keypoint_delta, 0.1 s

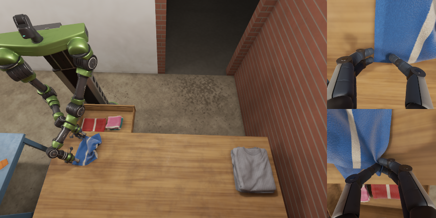R -710 1482 480, 15 96 -25, -98 18 6, 0, tips 0 -10 145, 12 3 146, -12 4 147. L -737 1486 271, -5 100 -6, 99 4 -12, 34, tips 0 26 146, 12 -25 146, -12 -25 147. Base. Camera 2293, 0 89 46, 100 0 0

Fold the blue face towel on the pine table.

R500500500t500526485i500480488m500478488 L500513500504501498495501499t500500500i500499501m500500500 B500500500
